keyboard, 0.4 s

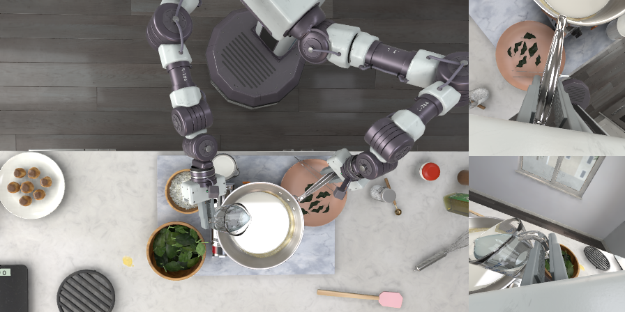R -35 955 -214, 9 21 -97, -82 -54 -19, 9. L 313 1055 -81, -26 94 -22, -66 0 76, 23. Camera 1228, 4 100 -2, 100 -4 0

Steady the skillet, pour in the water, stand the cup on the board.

R> d4 r5 k1 q1 j5 x9 L> x23
